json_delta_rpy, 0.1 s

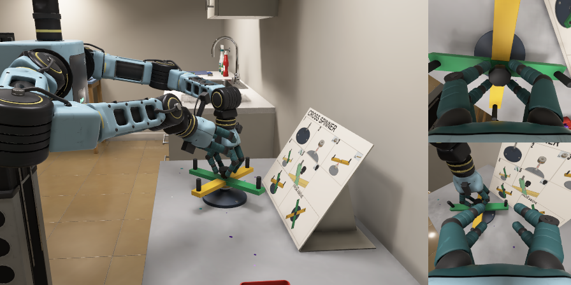R 471 -156 230, 64 57 -51, 66 -75 0, 46, tips 19 -31 131, 19 31 131, -19 31 131, -19 -31 131. L 516 10 96, 0 0 -100, 74 -67 0, 27, tips 21 22 130, 19 -22 130, -19 -20 130, -19 21 130. Base. Camera 320 -1037 502, 15 95 -29, 99 -15 1

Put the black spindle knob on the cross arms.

{"left": {"position": {"x": 0.2, "y": 0.6, "z": -0.1}, "rotation": {"roll": 0.1, "pitch": 0.0, "yaw": 10.6}, "grip": 0.36, "thumb": {"thumb_x": -0.2, "thumb_y": -2.4, "thumb_z": -0.2}, "index": {"index_x": 0.0, "index_y": 1.6, "index_z": 0.9}, "middle": {"middle_x": 0.0, "middle_y": 1.4, "middle_z": 0.4}, "ring": {"ring_x": 0.0, "ring_y": -1.7, "ring_z": -0.2}}}
